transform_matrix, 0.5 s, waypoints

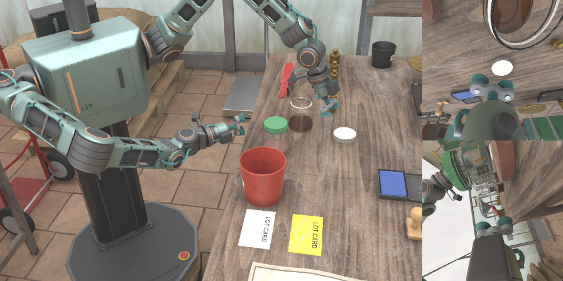R 359 344 923, 9 100 -3, -1 -3 -100, 40. L 514 559 965, 31 18 -93, -24 96 11, 40. Camera 1348 -309 1711, -72 39 -58, 52 85 -8
right matrix: 0.996 -0.006 0.087 0.359 -0.088 -0.030 0.996 0.344 -0.003 -1.000 -0.030 0.923; gripper: 0.040
left matrix: -0.921 -0.241 0.307 0.514 -0.193 0.965 0.179 0.559 -0.339 0.106 -0.935 0.965; gripper: 0.040

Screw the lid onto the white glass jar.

right matrix: 0.996 -0.006 0.088 0.359 -0.088 -0.029 0.996 0.345 -0.003 -1.000 -0.030 0.923
left matrix: -0.463 -0.886 0.035 0.525 -0.886 0.464 0.023 0.609 -0.037 -0.020 -0.999 0.919
